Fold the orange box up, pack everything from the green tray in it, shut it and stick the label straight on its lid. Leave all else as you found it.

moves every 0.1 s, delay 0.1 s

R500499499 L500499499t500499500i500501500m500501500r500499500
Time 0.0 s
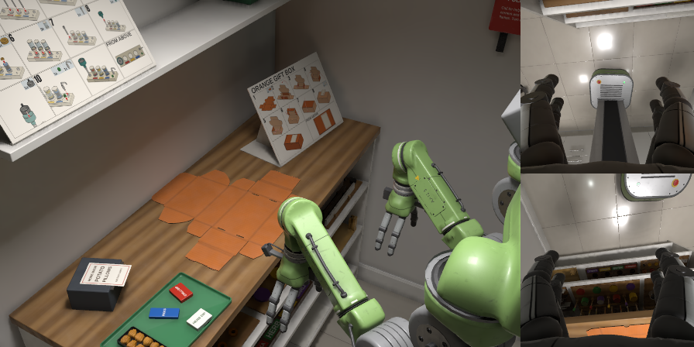C535 R591752538500600500440500420126t518426647i518574647m482574647r482426647e624713473 L517742467500600500560500580126t518574647i518426647m482426647r482574647e555707406

R502497509502498497500 L494502494497499504500t500494500i500506500m500506500r500494500
R506494526506495493500e491501517 L483507487493497510500t500488500i500512500m500512500r500488500e501499500
R508493537509493491500 L476510483490495514500t500488500i500512500m500512500r500488500
R508492540509493490500 L474510482490494515500t500491500i500511500m500511500r500489500
R512488545511491487500 L467508478487494520500t500494500i500511500m500511500r500489500
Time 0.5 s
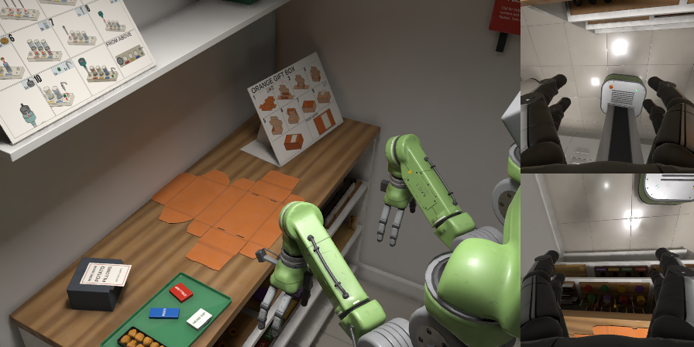C535 R593749550510599509447513416126t518426647i518574647m482574647r482426647e621714479 L509745462485598488554518582107t518562647i518438647m482438647r482562647e556707406

R518482554515487482500 L457505472483495527500t500495500i500511500m500511500r500489500
R520474559518484478500 L453497471482496532500t500495500i500511500m500511500r500489500
R519467560519483476500 L453488474482498535500t500494500i500511500m500511500r500489500
R515461559518482474500 L456478482482501538500t500492500i500511500m500511500r500489500
R512456558518481473500 L460469491483505539500t500492500i500511500m500511500r500489500
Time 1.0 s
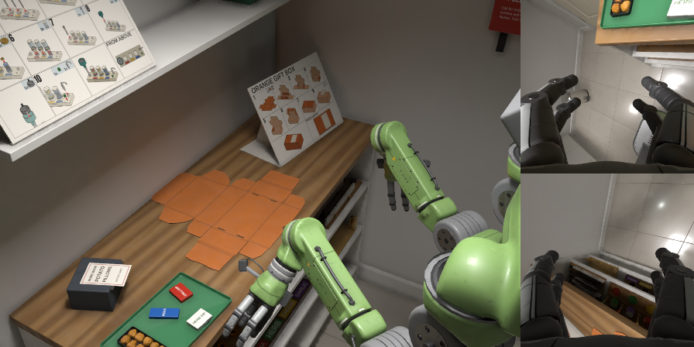C535 R603737582537583541482550415126t518426647i518574647m482574647r482426647e614712491 L484743448441570459525564573083t518553647i518454647m482454647r482546647e557713407

R506449556519480471500 L467462504484510539500t500491500i500511500m500511500r500489500
R500444553519479469500 L475458516484515540500t500491500i500505500m500505500r500495500
R490439550519478467500 L486457532485521539500t500491500i500505500m500505500r500495500
R481435546518477465500 L497458546486526537500t500490500
R470433540518476463500 L511465560486531534500t500497500i500509499m500509499r500491499
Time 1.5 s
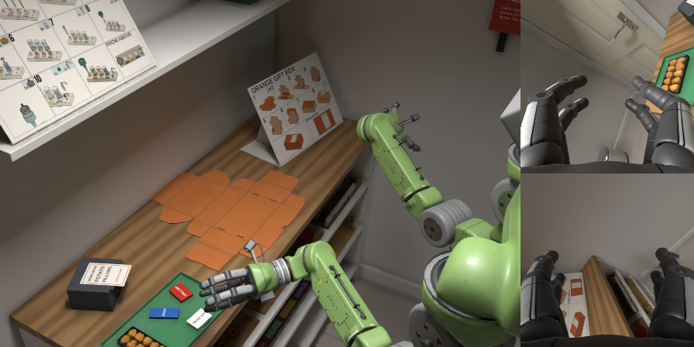C535 R603707613549538578545566439126t518426647i518574647m482574647r482426647e608711500 L469720457405501470485586550058t518539647i518465647m482465647r482535647e560722405

R459434534519476462500 L525474571485535530500t500486497i500523494m500523494r500477494
R447438526519475460500 L539487578484539525500t500497499i500503499m500503499r500497499
R436443519518474457500 L551501582483542521500t500499500i500494501m500494501r500506501
R426453509518474455500 L562517579482543515500
R418465499518474455500e496492504 L570530573480542509500
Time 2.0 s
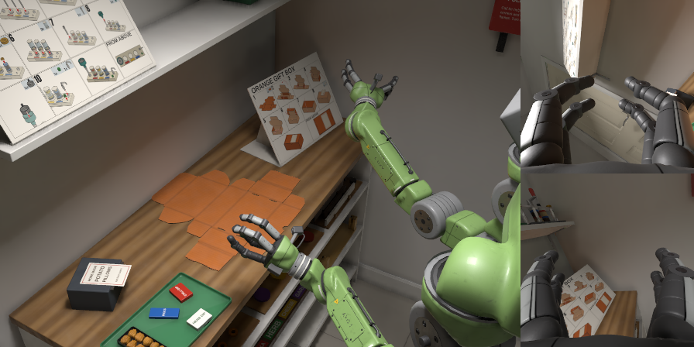C535 R575672629516483597597521488126t518426647i518574647m482574647r482426647e603709505 L488711500418458540474588540044t518532646i518472646m482472646r482528646e563729402

R412479489517473454500 L573542562477540505500e506509490
R411493481517473453500 L573550550476537501500e505511491
R414512473517473453500 L570556536474532496500i500499500m500499500r500501500e505509491
R419525467516473453500e500493501 L564556523473527494500e504501493
R429541462515474454500 L557554511474522493500
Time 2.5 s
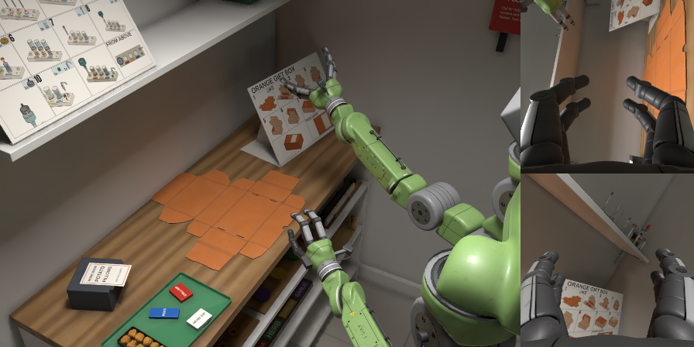C535 R527668621449469580575439525126t518426647i518574647m482574647r482426647e600703506 L526737530464487592492599511050t518533647i518467647m482467647r482532647e566733398

R439555460513475454500 L548549501474516492500
R455554462511477461500 L537537495478511492500
R473544469508482470500 L524524491483506494500
R484539475506485476500 L517517491487504496500
R487537477506486478500 L515514490488503496500
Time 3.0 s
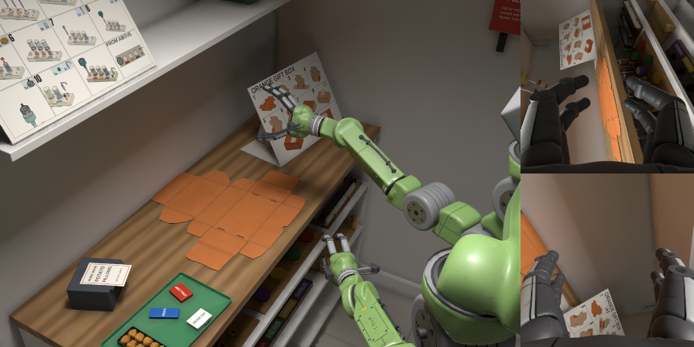C535 R501694602413505549508403524126t518426647i518574647m482574647r482426647e598704508 L546760530485527595503596473050t518533647i518467647m482467647r482533647e568716398

R491544474506485474500 L514515487487501495500e502492496
R497558468508481467500 L513515481484498494500e504507487
R506567466508478463500 L509514473481494494500
R515564467507477463500 L506506472483493495500
R525562470506478464500 L505504471485492495500
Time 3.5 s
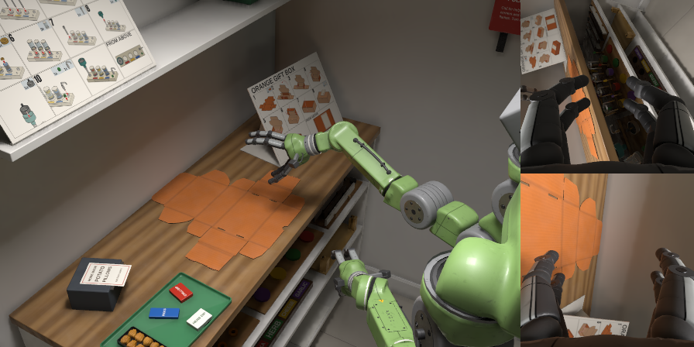C535 R500725586416549524450414502126t518426647i518574647m482574647r482426647e597703508 L553769520487553583513584448050t518533647i518467647m482467647r482533647e569712395

R533556474505479465500e495485502 L502499471487491496500e501503492
R539550478504480467500 L499495471489490497500e502503485
R543541481503480468500 L497492470491489498500e501503485
R546536484502481469500e494501503 L497490469492488498500e501505485
R547527488502483470500 L496487470493488499500
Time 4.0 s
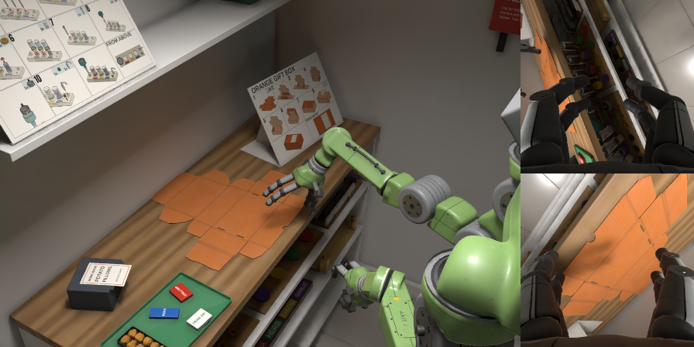C535 R521754574455589505414459469126t518426647i518574647m482574647r482426647e595699509 L552767504477570567529571435050t518533647i518467647m482467647r482533647e570713386

R550522490501483471500 L494486469493488499500
R550513493500483472500 L493484470494488500500
R540509495500487478500 L495488476496490500500
R519503497500494489500 L499494488
R505500498500499496500 L501498496
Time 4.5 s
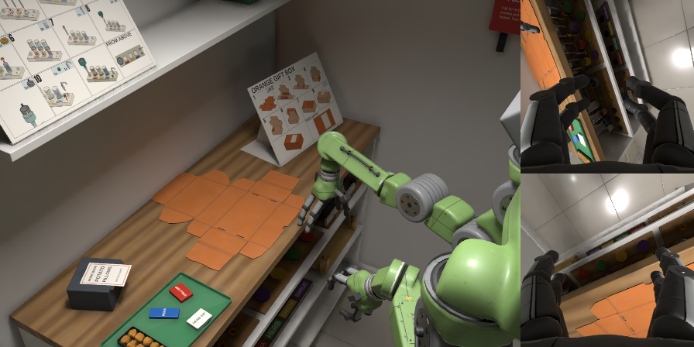C535 R546764571499600500417499444126t518426647i518574647m482574647r482426647e593699509 L549761489465576554542564436050t518533647i518467647m482467647r482533647e570714378

R500499499
hold
hold
hold
R500499497 L501499498
hold
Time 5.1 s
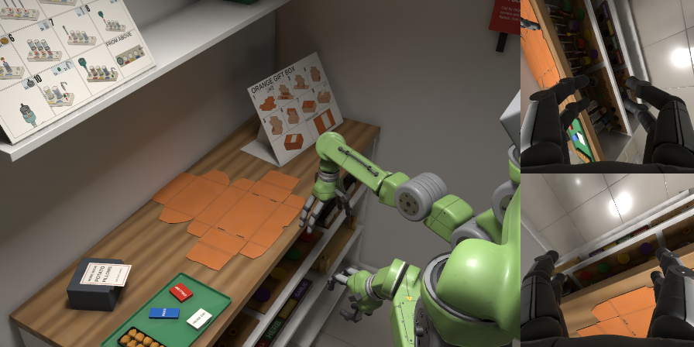C535 R546764571500600500417500444126t518426647i518574647m482574647r482426647e593698509 L549761489465577554542564436050t518533647i518467647m482467647r482533647e570714378

hold
L501500499
hold
R501498499 L501499499
R501493499e500495500 L500494499e500498501
R501486499e500488500 L500486499e500491501
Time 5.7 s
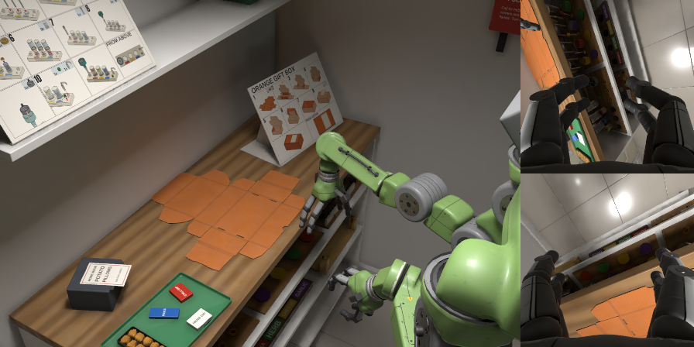C535 R546763570500600500417500444126t518426647i518574647m482574647r482426647e593698509 L549760489465577554542564436050t518533647i518467647m482467647r482533647e570714378

R500479499e500482500 L500479499e500484501
R500477499e499480500 L501478498e500481501
R500479498e500481500 L501480498e500481501
R501482498e500482500 L500482499e500482501
R501487499e500484500 L500487499e500484502
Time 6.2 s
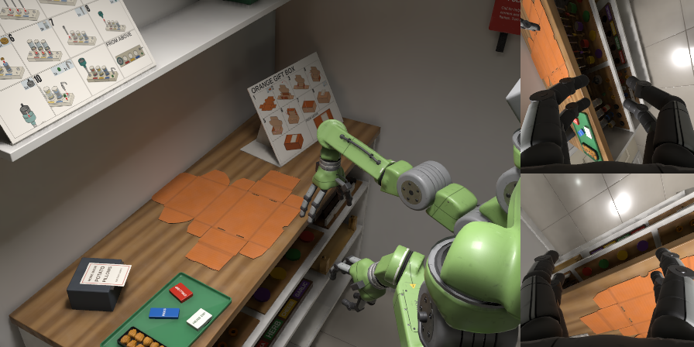C535 R546753570500600500417500445126t518426647i518574647m482574647r482426647e593690509 L549750489465577554542564436050t518533647i518467647m482467647r482533647e570706378

Re499492501 L500495499e500491501
R500499499
hold
hold
hold
B500499501
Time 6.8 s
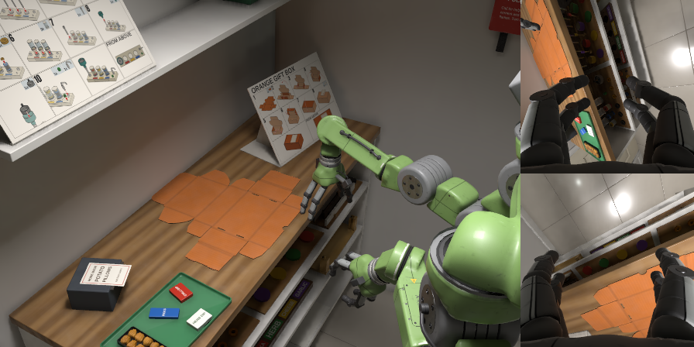C535 R546751570500600500417500444126t518426647i518574647m482574647r482426647e593686509 L549748489465577554542564436050t518533647i518467647m482467647r482533647e570702378

B502494504
B504486509
B506477515
B508470521
B511463525
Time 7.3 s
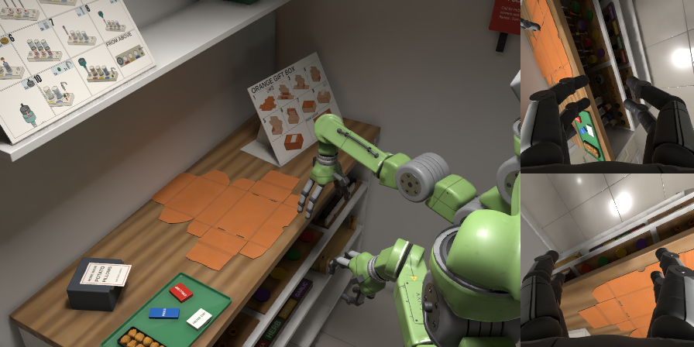C535 R543750573501600500418501442126t518426647i518574647m482574647r482426647e592686514 L549748491464577553544564437050t518533647i518467647m482467647r482533647e573702382

B513456529
B514450533
B515447537
B517444539
B518441540
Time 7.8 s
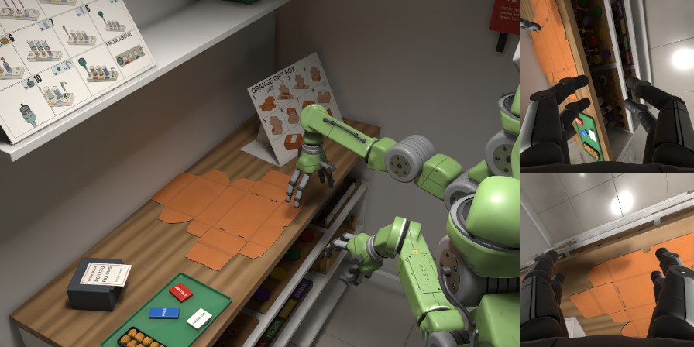C535 R534751588500600500425500433126t518426647i518574647m482574647r482426647e589686534 L548748508458577548551564443050t518533647i518467647m482467647r482533647e585702401

B518439541
B518440542
B518441541
B517443539
B515446537
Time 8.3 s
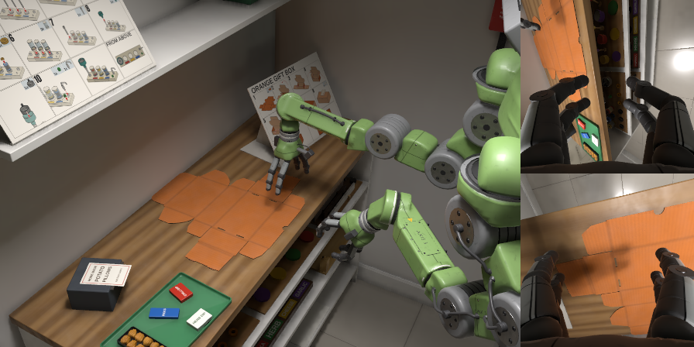C535 R517751606500600500437500423126t518426647i518574647m482574647r482426647e580686561 L544748529451577541559564451050t518533647i518467647m482467647r482533647e597702429

B514450534
B513456530
B511462526
B509469522
B507476517
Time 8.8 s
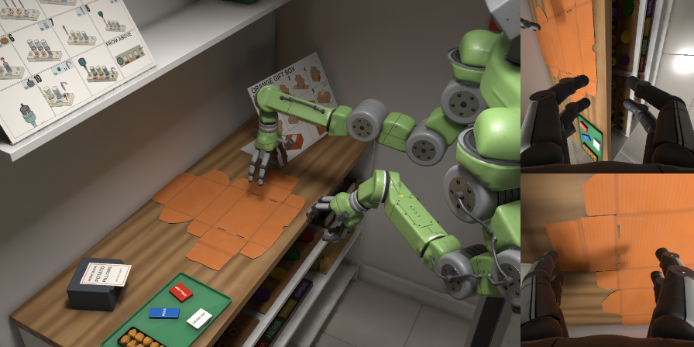C535 R503751618500600500447500415126t518426647i518574647m482574647r482426647e570686581 L539748545446577535565564459050t518533647i518467647m482467647r482533647e604702451

B504484511
B502492505
hold
hold
hold
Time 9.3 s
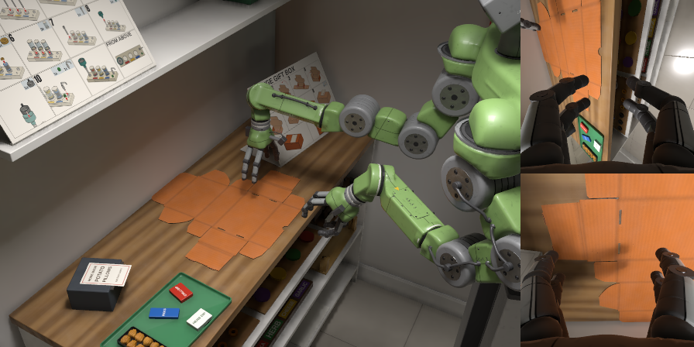C535 R498751621500600500450500413126t518426647i518574647m482574647r482426647e567686586 L537748549445577533566564461050t518533647i518467647m482467647r482533647e605702458

hold
hold
hold
hold
hold
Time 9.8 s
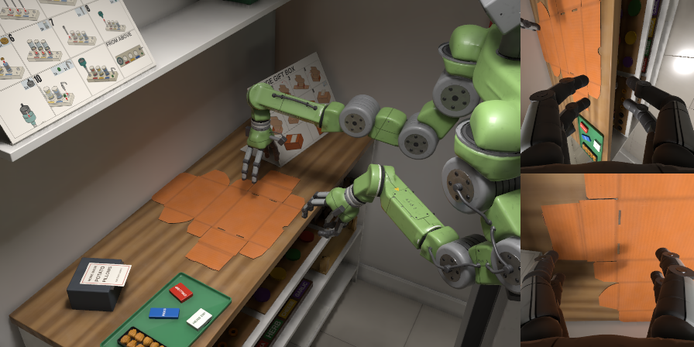C535 R498751621500600500450500414126t518426647i518574647m482574647r482426647e567686586 L537748549445577533566564461050t518533647i518467647m482467647r482533647e605702459

hold
Rt500499500i500501500m500501500r500499500
Rt500494497i500507497m500507497r500493497
Rt500484490i500516491m500516491r500484491
Rt500478484i500523485m500523485r500477485
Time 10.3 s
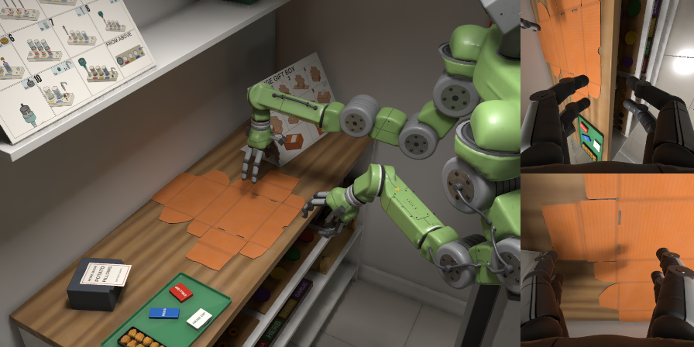C535 R498751621500600500450500414126t518424646i518576646m482575646r482424646e567686586 L537748549445577533566564461050t518533647i518467647m482467647r482533647e605702459

Rt500479483i500522484m500523484r500478484
Rt500487489i500515489r500485489
hold
hold
hold
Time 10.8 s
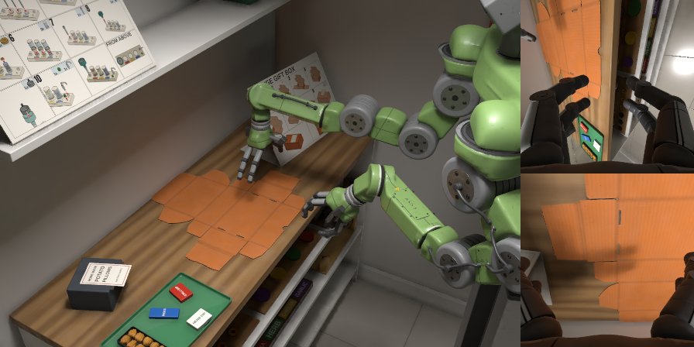C535 R498751621500600500450500414126t518399627i518601629m482602629r482399629e567686586 L537748549445577533566564461050t518533647i518467647m482467647r482533647e605702459

R498521499 L505526494
R495542498 L510552489
R495550497 L511561487
R495546498 L510554489
R497535499 L507534493
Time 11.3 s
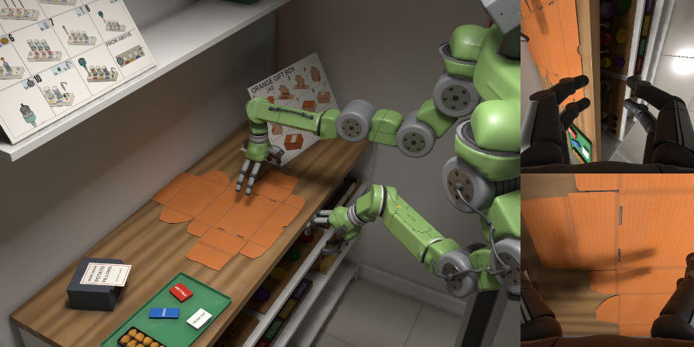C535 R496765620501600499450500414126t518399627i518602629m482602628r482398629e564691587 L540765546445577533566564461050t518533647i518467647m482467647r482533647e606706456

R499521499 L503511497
R501515499 L502500499
R502513499
R502508499 L501499499
R502508499
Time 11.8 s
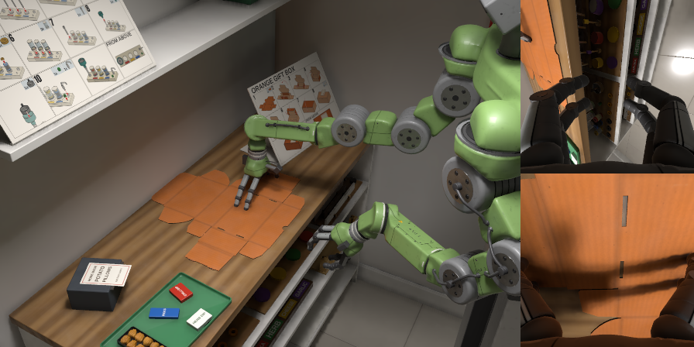C535 R495777620500600500450500413126t518399627i518603628m482603628r482397628e562694588 L542774544445577533566564461050t518533647i518467647m482467647r482533647e606709454

Rm500499501e502509498 Le501514498
hold
Rt500501500
Rr500502501
hold
Ri500498501
Ri500498502m500498502r500501501 L498500501
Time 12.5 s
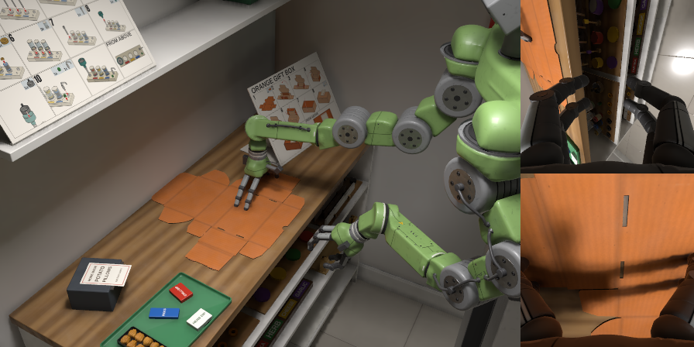C535 R495777620499600500450500413126t519399627i518603628m482603628r482398628e562695588 L542774544445577533566564461050t518533647i518467647m482467647r482533647e607712454

hold
Ri500498502m500497502
Ri500497502 L499500501
Rt500499500
hold
R508508496i500498502
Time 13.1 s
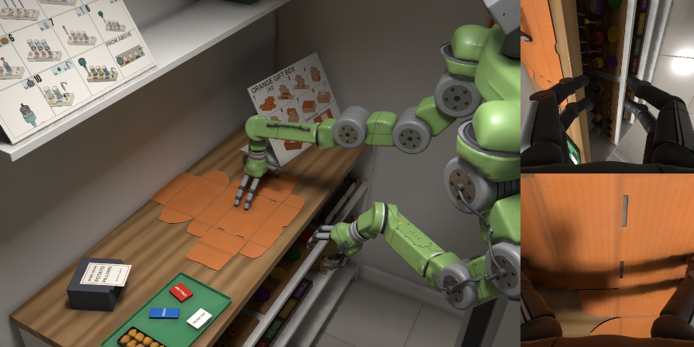C535 R495777620499600500450500413126t519399627i518602628m482602629r482397628e562695588 L541774544445577533566564461050t518533647i518467647m482467647r482533647e607712454

R518508490r500503502
R527508485e527522485
R532508482
R533508481t500501500i500497502r500503502
R532508482
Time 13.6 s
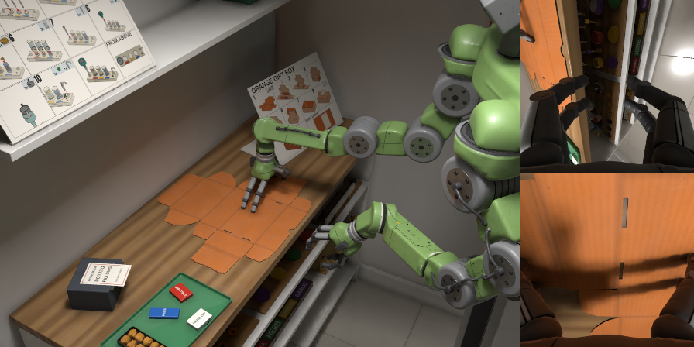C535 R502777616499600500449500414126t518398627i518603628m482602629r482397628e572702583 L540774544445577533566564461050t518533647i518467647m482467647r482533647e607712454

R530507483
R529508483t500501500i500497502
R529508483
R530507482m500499500
R531507482t500499500m500501500
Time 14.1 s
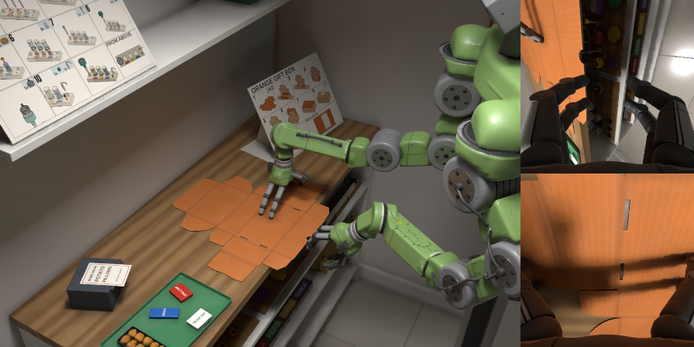C535 R516777608498600500449500414126t518400627i518602629m482602629r482398629e587708575 L541774544445577533566564461050t518533647i518467647m482467647r482533647e607712454

R531507483m500501500
R525507486
R514507492
Ri500499501
hold
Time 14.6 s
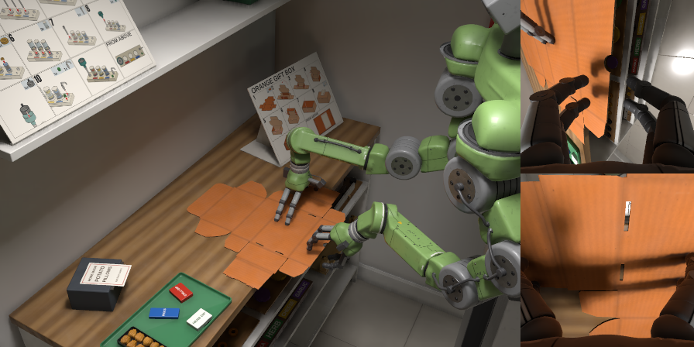C535 R527777601499600500449500414126t518399627i518602629m482603628r482398629e598710570 L541774544445577533566564461050t518533647i518467647m482467647r482533647e607712454

Rm500498500
R504509498 L492499503
R504512498 L478497509499502501500
R504513499r500501501 L474489511498503499500
R504513499m500499500 L481477508496502495500
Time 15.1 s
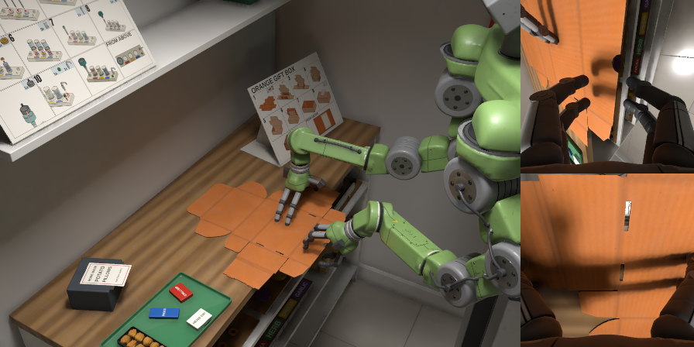C535 R527777601499600500449500414126t518398627i518603628m482602629r482398628e598710570 L537773546445576533565564460050t518533647i518467647m482467647r482533647e605713458

Rr500502502 L484470508495500491500
R504513499500500498500t500501500 L480468513493499489500t500498500i500502500m500502500r500498500
L474471518493500489500t500492499i500508499m500508499r500491499e472490539
R505513499r500504503e501505499 L470478521493500489500t500486497i500516496m500517496r500480495e467492542
Rm500500499e501501499 L468487522494500491500t500481496i500524493m500524493r500470492
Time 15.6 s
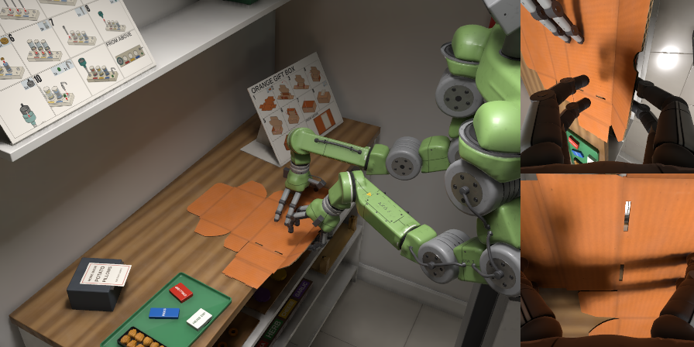C535 R527777601498600500449499414126t518399627i518603628m482602629r482396628e598710570 L527760551458587526573549453051t518536647i518469647m482469647r482536647e596708472

L467497522495500493500t500488497i500514496m500513496r500480495
Ri500497502 L469505520497500494500t500493500i500506500m500505500r500487498
Rt500501500 L474512517498500496500t500501501i500495503m500495503r500497501
Rm500501499 L481511512499499498500t500509503i500482505m500483505r500512503
Lt500512502i500481504m500481504r500518503
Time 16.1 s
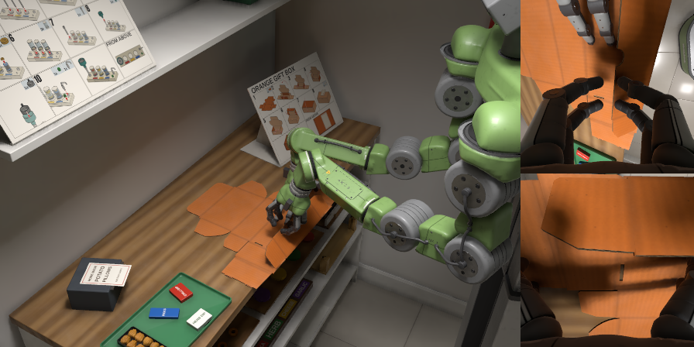C535 R527777601498600501449500414126t518399627i518602628m482602629r482397628e598709570 L511760561470594519579535450018t518521645i518486643m482486643r482520644e579702490

Rr500504503 L503503499t500511501r500517502
L516498490t500509501r500515502
Rt500499500 L526496484i500497500m500497500r500514502
L530496481t500502501
L530504481t500499500r500497500
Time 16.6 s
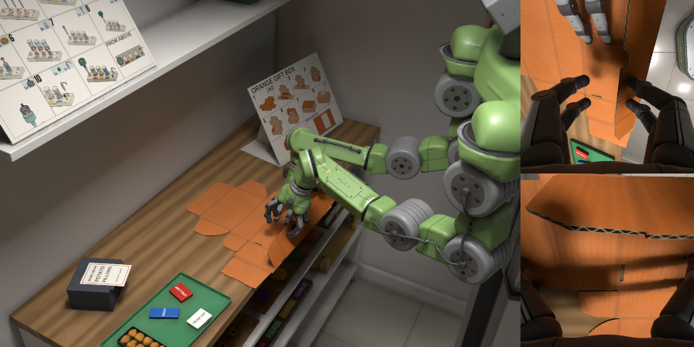C535 R527777601498600501448500414126t519400627i518603628m482603628r482397628e598709570 L515758558471594518580534450051t518535647i518468647m482468647r482539647e582702488

L528514483r500492499
L520515488t500498500
L509508494t500499500
hold
hold
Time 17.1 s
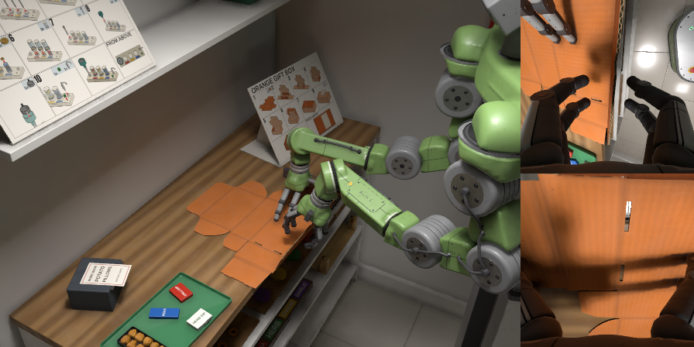C535 R527777601498600501448500415126t518398627i518602628m482602628r482397628e598709570 L526762551470594518579535450050t518533647i518467647m482467647r482534647e591705478

Ri500497502
R505512498t500504503i500495504m500497502r500506504 Lt500497500i500503500m500503500r500497500
R505504498t500509507i500490506m500490506r500511506 L501500499499501498500t500495500i500505500m500505500r500495500
R505495498t500512510i500486509m500487509r500514509 L502501498498501497500t500495500i500506500m500506500
R504486498t500512510m500487509r500513509 L503501498498501497500t500494500i500506500m500506500r500495500
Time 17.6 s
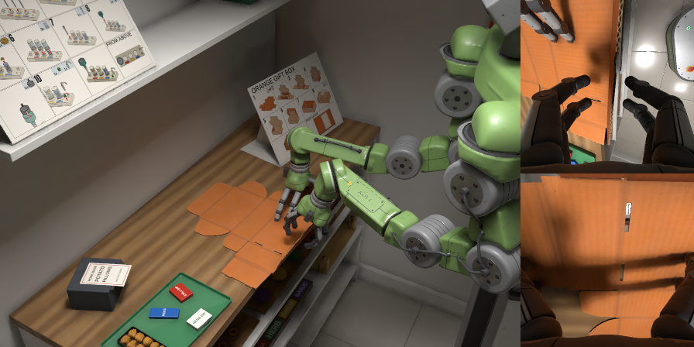C535 R527776601499600500449500414126t518403630i518599631m482598631r482402631e598709570 L527763551472595517580533449044t518530647i518470647m482470647r482531647e591705478

R502481499499501499500t500512509i500487508m500488508r500512508 L503500497498501498500t500494500i500506500m500506500r500495500
R499478503498512500500t500512508i500489507m500491505r500511507 L503499497t500494500i500506500m500506500r500495500
R497478506497524500500t500512507i500488508m500489506r500514508 Lt500494500i500506500m500506500r500495500
R495479508496529500500t500510506i500489507m500487507r500512507 Lt500494500i500506500m500506500r500495500
R494480508496531500500t500508504i500489505r500511505 Lt500494500i500506500m500506500r500495500
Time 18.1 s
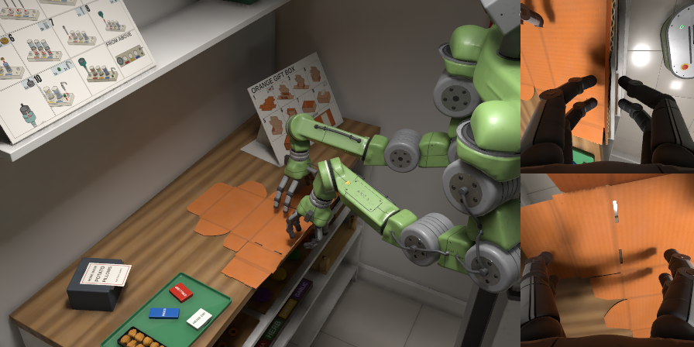C535 R527766603499600497430497429126t518422644i518581643m482582642r482421643e597704571 L528763550475596516580530448026t518521647i518479647m482479647r482524647e590704479

R495480508496531500500t500506502i500488503m500491504r500510502 Lt500494500i500506500m500506500r500495500
R495480507496531500500t500506501i500489502m500491502r500511501e493490508 Lt500494500i500506500m500506500r500495500
R495480507496531500500t500505500i500488501m500487501r500512500e493493508 Lt500494500i500506500m500506500r500495500
R496480507495531500500t500505500i500488500m500488500r500511500e494495508 Lt500494500i500506500m500506500r500495500
R496481508494530500500t500507500i500489500m500489500r500511500e493494509 Lt500494500i500506500m500506500r500495500
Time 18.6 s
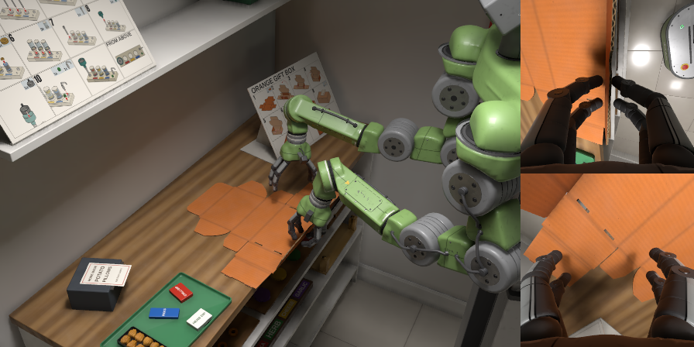C535 R523756607496599490402494480115t518432647i518563647m482564647r482438647e593698575 L527763550475596516580530448009t518512647i518487647m482487647r482517647e590705479

R496484508493530499500t500509500i500490500m500489500r500511500e493492510 Lt500494500i500506500m500506500r500495500
R495486507490529498500t500509500i500489500m500489500r500511500e492488513 Lt500495500i500506500m500506500r500495500e500499500
R495489507488528498500t500509500i500489500m500489500r500511500e492492515 Lt500499499i500502499m500502499r500495500
R496490507487528498500t500508500i500489500m500489500r500511500 L501500499500500499500r500495500
R496490507486528498500t500509500i500489500m500489500r500512500 Lr500495500
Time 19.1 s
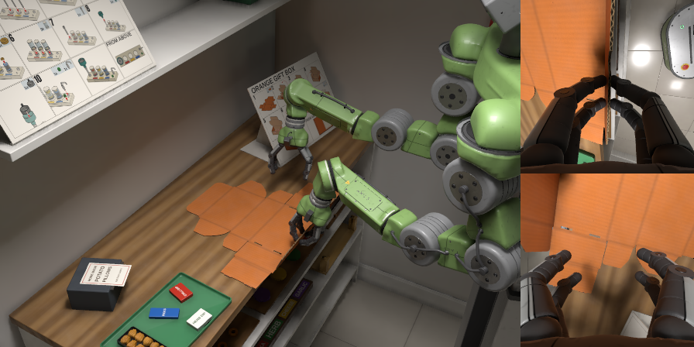C535 R520748611490597476406499535086t518445647i518547647m482548647r482454647e590693581 L527763550475596516580530448000t518508648i518492647m482492647r482510647e590704479

R496489506486528498500t500509500i500489500m500488500r500512500e498494513 Lr500495499
R497490506487528498500t500509500i500488500m500488500r500510500e500498511 Lt500488494i500517492m500517492r500485492
R497490506487528498500t500509500i500495500m500495500r500505500e502499509 Lt500477487i500532480m500532480r500471481
R497490506487528498500t500509500i500495500m500495500r500504500e503499509 L501498499t500470480i500542468m500542468r500461470
R500497506485527495500t500511500m500496500e501502511 L501494499499500499500t500471481i500540469m500540469r500462471
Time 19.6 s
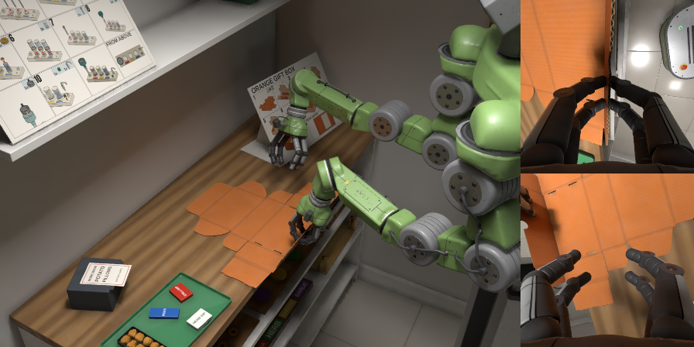C535 R517743615477589461437517576059t518459647i518533647m482534647r482468647e589690587 L527763550476596516580529448000t518506646i518494646m482494646r482507646e590705479

R502503507483524493500t500505499i500490498m500490498r500510498e499504514 L502488499498499498500i500540470m500539470e496498506
R504508507481523491500t500517495i500472491m500472491r500527491 L502484500498499497500m500539471e494499508
R506511507481522490500t500504500i500501500m500501500r500499500 L501481501498499496500e492496509
R507510506481522490500i500508502m500507502 L501480500497499495500e491493510
R507511506481522491500i500515504 L502482499497499496500e492494510
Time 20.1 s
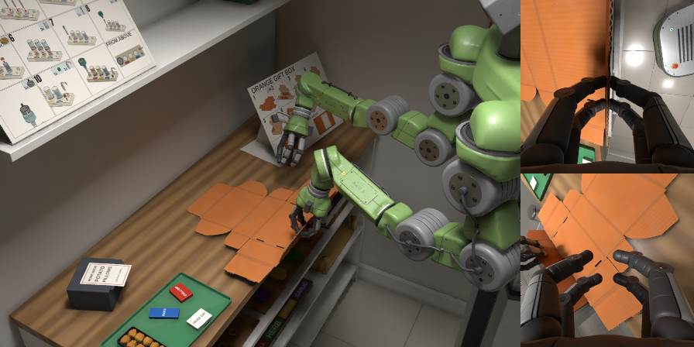C535 R518746619469578445479551583030t518473645i518519644m482520644r482481644e589690595 L528756550480597512582523448000t518506646i518494646m482494646r482506645e588703482

R507510506481522491500e501501509 L502482500498498496500e492492510
R507510506481522490500e502503507 L502481500498498496500e492489510
R507511506480522490500 L502480500497499496500e491490510
R507511506480522490500 L502481500497499496500
R507511505481522490500 L502482500497499495500
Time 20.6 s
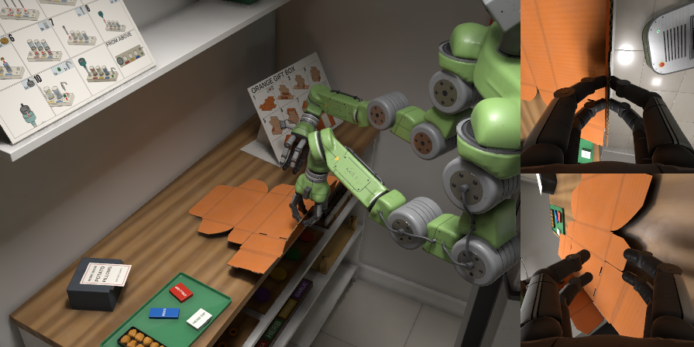C535 R521751622457561434523578558044t518470647i518530647m482530647r482470647e591690602 L529746551488599507585514449000t518506646i518494646m482494646r482506645e584699486

R507510504483520491500 L502483499498499496500e491492510
R505510502488513495500 L502486499498499497500e493498508
R503509500494505499500 L501491499e494498506
R502509500496502500500 L500493499499500499500e496496505
R502510500496501500500 L500494499499500498500
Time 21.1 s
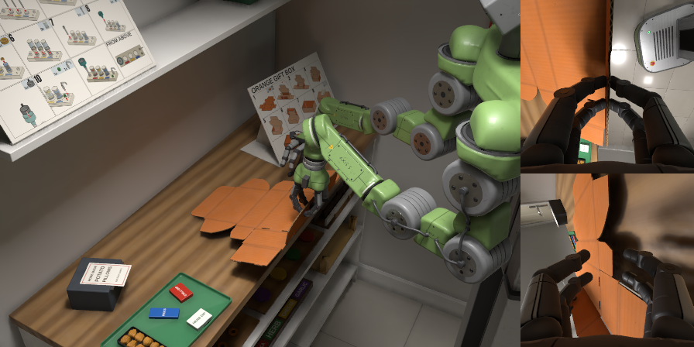C535 R523757624446551433543585530044t518470647i518530647m482530647r482470647e594696605 L529739551493600503586508450000t518506646i518494646m482494646r482506645e581695490

R502510499497501500500 L500494499
R502509499497501500500 L501494499500500499500
R502505499
hold
hold
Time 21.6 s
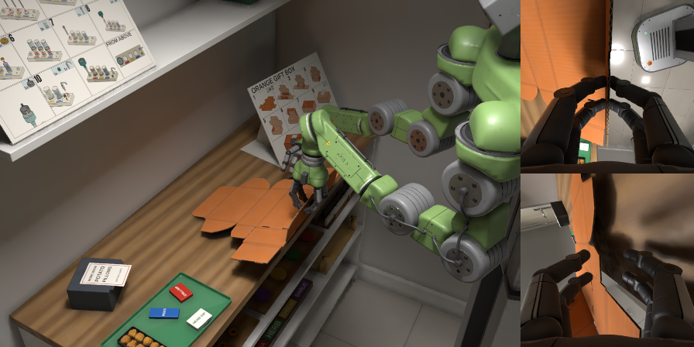C535 R524762625446547430543587524044t518470647i518530647m482530647r482470647e593698608 L529737551495600503586506450000t518506646i518494646m482494646r482506645e580693491

L501499499
R499499497500500501500t500503500i500497500m500497500r500503500
R491500489496500503500t500509500i500491500m500491500r500508500
R483500480491499506500t500504499i500495499m500495499r500504499
R481500475490499507500t500513496i500481494m500481494r500519494
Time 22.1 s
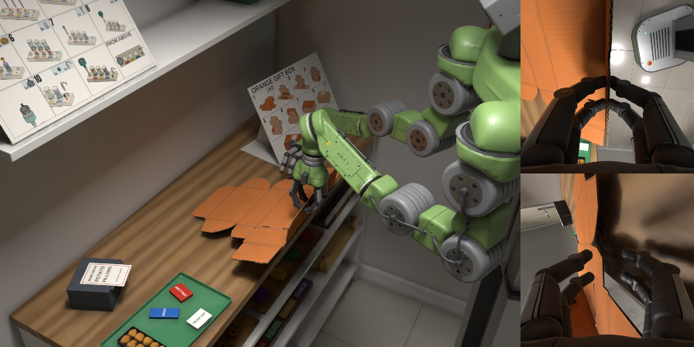C535 R521762622444542428541589521034t518475647i518526647m482526647r482474647e592699608 L529737551495600502586506450000t518506646i518494646m482494646r482506645e580693491

R484500472490500506500t500504500i500497500m500497500r500503500
R486500472492501504500t500503501i500497501m500497501r500502501
R488500474495501503500t500501500i500497500m500497500r500502500 L501499498
R488499475497500502500t500515494i500479491m500478491r500521492
R489499477497500502500t500502500i500498500m500498500r500502500
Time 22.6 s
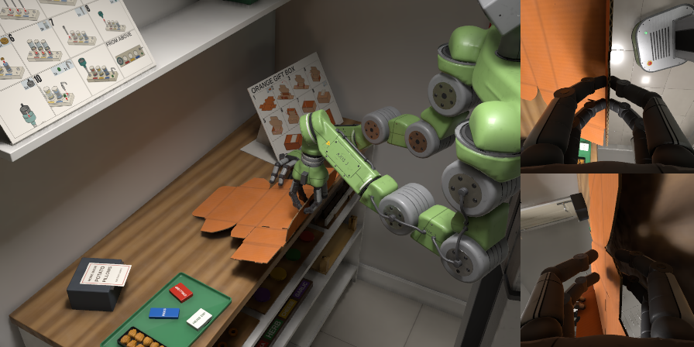C535 R512762608442527423533594508018t518482646i518516645m482516645r482482645e588703604 L529737551495600503586506450000t518506646i518494646m482494646r482506645e580693491

R493499485t500508498i500491497m500491497r500509497
Rt500491504i500513505m500514505r500489505
Rm500510503
Ri500512504
Ri500504501m500504501r500497501
